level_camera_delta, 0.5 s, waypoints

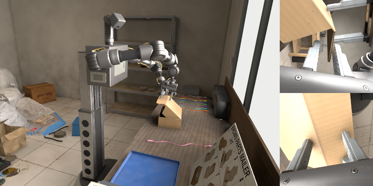R 210 433 1341, -19 98 5, -95 -20 24, 58. L 195 448 1406, -24 0 -97, -17 -99 4, 25. Base. Camera 611, 1 29 96, 100 -3 0

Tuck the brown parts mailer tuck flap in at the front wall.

R500500500500500500499 L506500521500500500502 B500500500
